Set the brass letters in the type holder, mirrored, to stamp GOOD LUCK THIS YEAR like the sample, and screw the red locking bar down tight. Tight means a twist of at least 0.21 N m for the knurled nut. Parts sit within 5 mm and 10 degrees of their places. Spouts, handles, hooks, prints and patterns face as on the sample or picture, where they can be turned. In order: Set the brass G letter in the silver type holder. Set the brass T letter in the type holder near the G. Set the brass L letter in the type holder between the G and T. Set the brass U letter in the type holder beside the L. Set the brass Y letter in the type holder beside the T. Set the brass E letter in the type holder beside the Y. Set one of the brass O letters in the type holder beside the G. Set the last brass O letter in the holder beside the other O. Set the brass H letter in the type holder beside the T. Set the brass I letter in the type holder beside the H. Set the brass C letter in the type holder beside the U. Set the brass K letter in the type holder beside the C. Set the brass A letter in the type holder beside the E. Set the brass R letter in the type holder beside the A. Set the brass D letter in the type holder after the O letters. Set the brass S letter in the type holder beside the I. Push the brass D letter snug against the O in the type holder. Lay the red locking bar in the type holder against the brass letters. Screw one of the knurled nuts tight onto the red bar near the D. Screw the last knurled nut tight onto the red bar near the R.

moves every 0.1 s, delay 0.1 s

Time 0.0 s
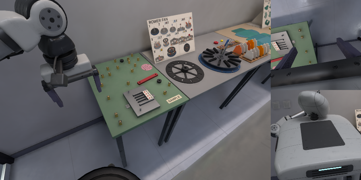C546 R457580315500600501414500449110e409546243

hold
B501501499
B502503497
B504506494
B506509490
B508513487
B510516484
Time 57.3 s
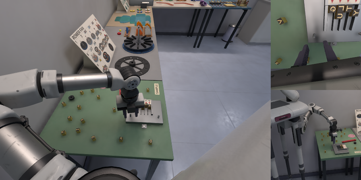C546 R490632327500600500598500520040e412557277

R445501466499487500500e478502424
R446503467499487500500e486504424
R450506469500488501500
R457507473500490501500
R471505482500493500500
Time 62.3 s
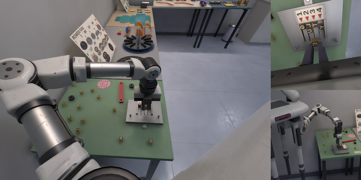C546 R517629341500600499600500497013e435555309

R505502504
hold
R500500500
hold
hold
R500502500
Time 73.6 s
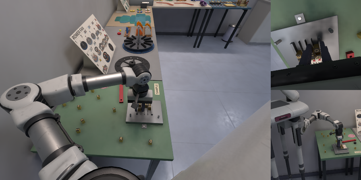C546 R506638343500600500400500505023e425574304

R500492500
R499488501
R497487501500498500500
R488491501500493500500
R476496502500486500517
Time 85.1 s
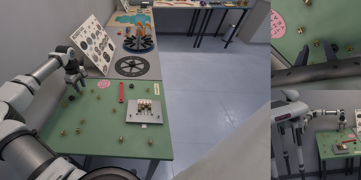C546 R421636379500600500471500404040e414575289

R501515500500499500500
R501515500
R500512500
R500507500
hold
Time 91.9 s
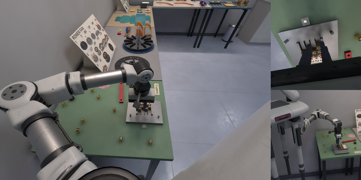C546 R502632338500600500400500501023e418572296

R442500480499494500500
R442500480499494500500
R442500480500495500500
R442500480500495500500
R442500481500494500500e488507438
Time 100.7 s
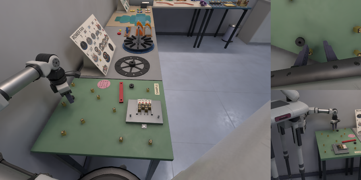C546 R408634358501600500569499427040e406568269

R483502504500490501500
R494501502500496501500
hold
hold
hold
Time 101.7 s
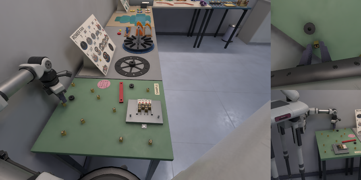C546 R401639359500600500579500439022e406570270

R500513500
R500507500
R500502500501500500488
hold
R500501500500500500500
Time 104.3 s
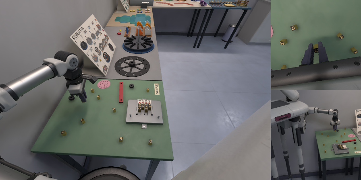C546 R442628352500600500497500400013e407565270

R561500489500541500500
R561500489500541500500
R561500489499541499500
R561500489499541499500
R561500489500541499500
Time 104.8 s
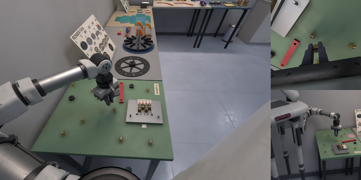C546 R475628346500600500428500431013e413566284

R561500489500540499500
R560501490500540499500
R552503491500535500500
R539504493500526500500
R524504495500516499500
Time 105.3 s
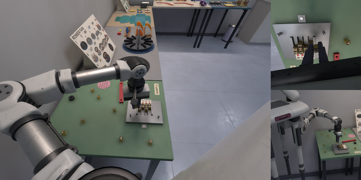C546 R506629341499600500400499495013e425568304

R511503498500508499500
hold
hold
hold
R500502500
R500505500
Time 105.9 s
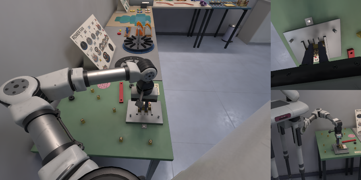C546 R511630340500600500400500506013e427569306

R500509500
R500512499
R500513499
R500513500
R500510500
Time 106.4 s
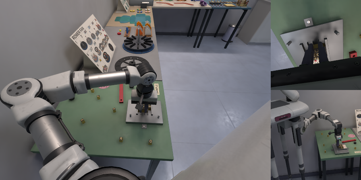C546 R510636340500600500400500506013e427572306

R501506500500500500510
R501502500
hold
hold
hold
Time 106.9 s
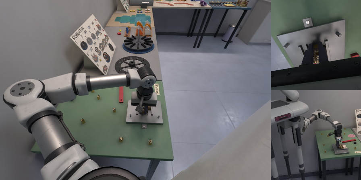C546 R511638340500600500400500506023e427572307

hold
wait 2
R499496500
R499492500
R499488500
R498486499500498500500
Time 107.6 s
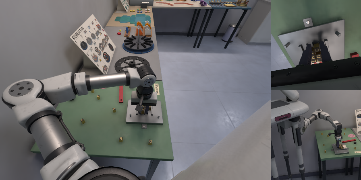C546 R511636340500600500400500506023e427571306

R489491496500492500500
R477496494500485500517
R462499491500477500500
R450500487500470500500
R445500485500466500500
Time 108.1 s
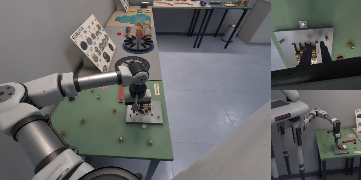C546 R498633336500600500402500478030e416568291

R444500485500465500500
R444500485499465500500
R444500485499465500500e483500444
R443500485500465501500e487501444
R443500485500465501500
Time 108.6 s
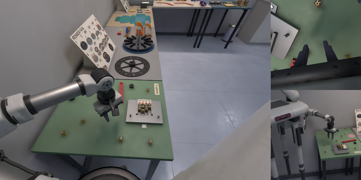C546 R467633328501600500437500423040e404568259

R444500486500465500500
R444500486499465500500
R443502485499466501500
R444503486500466501500
R449505487500468501500
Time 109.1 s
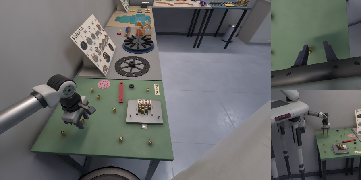C546 R436633320500600500497500400040e403567234

R456506489500473500500
R470505492500482500500
R484502496500491501500
R494501499500497501500
R499500500
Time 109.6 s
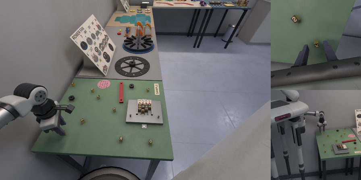C546 R418635316500600500533500406040e404568226

hold
hold
R500502500500500500482
R500506500
R500511500
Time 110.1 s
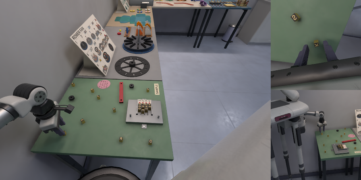C546 R418636316500600500533500406040e404568226

R500515500
R500515500
R500512500
R500507500
R500503500500500500488
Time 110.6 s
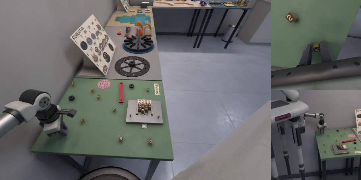C546 R418643316500600500533500406022e404571227

hold
hold
R500501500
R500501500500500500497
R500501500500500500497
R500501500500500500497
R500501500500500500506
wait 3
R500496500
R500489500
R502477500500501500500
R506468501500504500500
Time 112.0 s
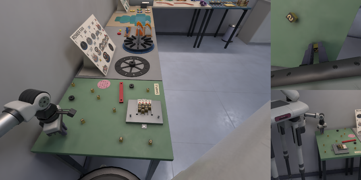C546 R418640315500600500533500406013e404569227

R518470504499511500500
R532479507499520500500
R545489511500528500500
R554497512500533499500
R558500513500536499500
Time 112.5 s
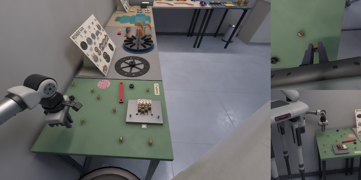C546 R435628319500600500499500400013e404564237

R559500513500536499500
R559500513500536500500
R559500512501536500500
R558500513501536499500
R558500513500536499500
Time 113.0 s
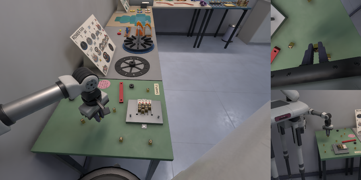C546 R467628326499600500436500423013e405565264

R558500513500536499500
R558500513500536499500
R557501513500535500500
R555502512500534500500
R544504510500527499500
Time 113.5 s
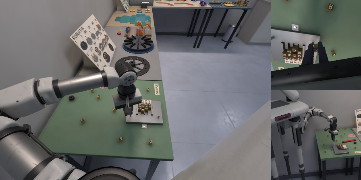C546 R499629333499600500402499481013e420566296

R531505507500519499500
R516503503501510499500
R506502501501503500500
hold
R500500501500500500500
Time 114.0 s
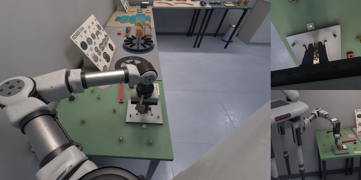C546 R511630336500600500400500505013e426568304

hold
hold
R499502500
R499504500
R499508500
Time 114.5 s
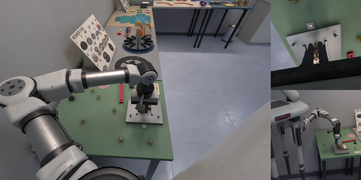C546 R510631336500600500400500505013e426568304

R500511499
R500513499
R500512500
R500509502
R500506504
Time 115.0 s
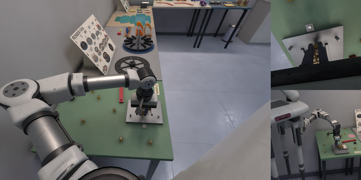C546 R510637336500600500400500505013e426571305

R500503506
R501500507
R501500505
R500500502500500500510
hold
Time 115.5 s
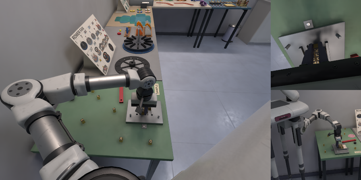C546 R510638339500600500400500505013e427571306

hold
hold
hold
hold
R500497500
R500494500
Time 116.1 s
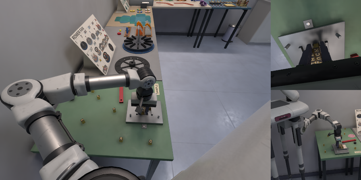C546 R510637339500600500400500505023e427571306

R500490500
R500487500
R500490500
R500495501
R500498500
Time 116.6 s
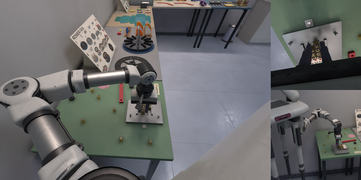C546 R510633339500600500400500505023e427569305

hold
R500500500
hold
B501501500
B504506500
B510515500
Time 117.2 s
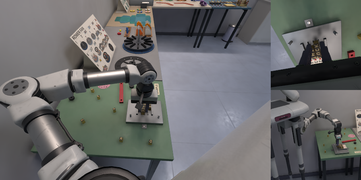C546 R510632339500600500400500505023e426569305

B516524500
B519528500
B518526500
B513519500
B506509500
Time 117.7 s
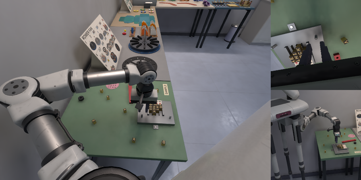C546 R511632339500600500400500505023e427569305

hold
hold
hold
hold
hold
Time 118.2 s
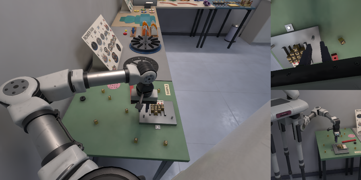C546 R510632339500600500400500505023e427569305

hold
R496500502500498500500
R490499506501495500500
R477499515502490500500
R463499523503484500500
R452500529503478500500
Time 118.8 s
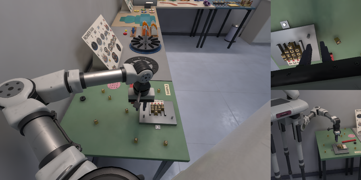C546 R503632343500600502400500494023e422568300

R447500532504476501500
R446500534504475502500
R446500534504475502500
R445500533504475502500
R445500534504475503500
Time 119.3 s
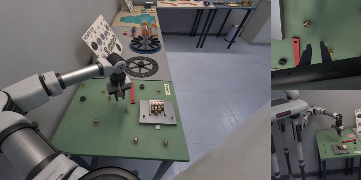C546 R474632361496600508413500451023e415568290

R445500534503475503500
R446500534503476504500
R445500534503476504500
R446500534503475504500
R445500534502475504500
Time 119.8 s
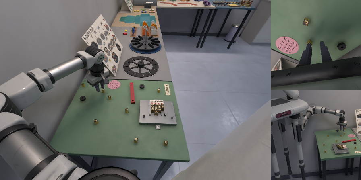C546 R444632379486599509445500417023e417568292

R446500534502476505500
R451500531502478505500
R458500528502481504500
R472500519501487503500
R486500510501493502500
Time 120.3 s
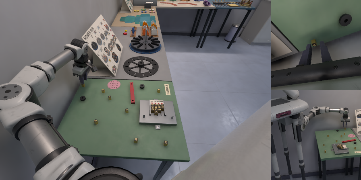C546 R418632395477597504483500401023e425570303

R496500504
hold
R501500501500500500500
hold
hold
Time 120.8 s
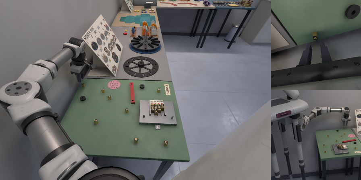C546 R416632397476597503487500401023e426571304

R500500500
hold
R500502500
R500504500
R500510499
R500516499500499500500
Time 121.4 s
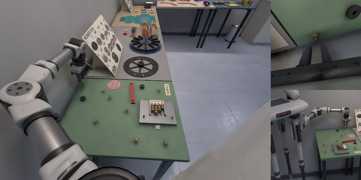C546 R416634396476597503487500401023e425572304

R501519500
R501520500
R500517500
R500511500
R500505500
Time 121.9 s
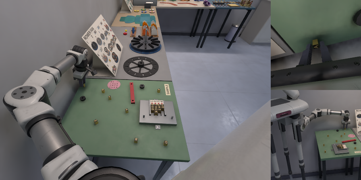C546 R416643396476597503488500401023e425576305

hold
R500500500
R500500500500500500486
hold
hold
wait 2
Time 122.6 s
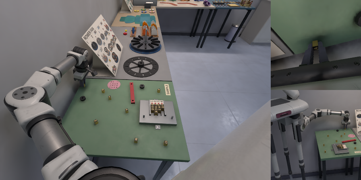C546 R416643396476597503488500401013e425576305

hold
R500498500
R500494500
R501487500
R501482499
R506484496
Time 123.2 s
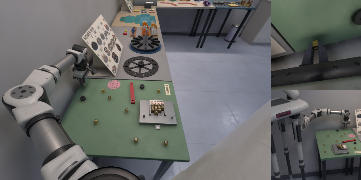C546 R416639396476597503488500401013e425574304

R514491491
R518500489
R518508489
R513513492e496507497
R506516496e498510500
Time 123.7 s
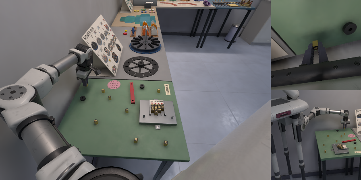C546 R424639391476597503488500401013e422573301

R502514499e499509500
R501508500
R500503501
hold
hold
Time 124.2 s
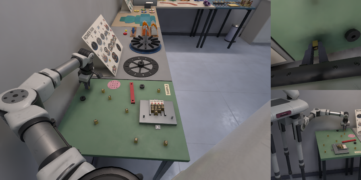C546 R424643391476597503488500401013e422575301

hold
R500500500500500500510
hold
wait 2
R500498500
R500493500
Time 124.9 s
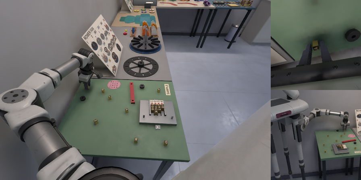C546 R424643391476597503488500401023e422575301

R500485500
R499478500500500499500
R498480500499500494517
R495489501498500487500
R494497501498501484500
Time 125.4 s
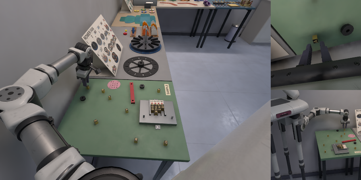C546 R424635391482598502488500401023e422573301

R495501501498501486500
R497501501499500491500
hold
R500501500500500499500
hold
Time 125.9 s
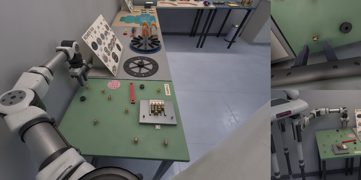C546 R422635392500600500487500401040e422576301

R500500500
R500501500500500500482
R501503500
R501508499
R501514499
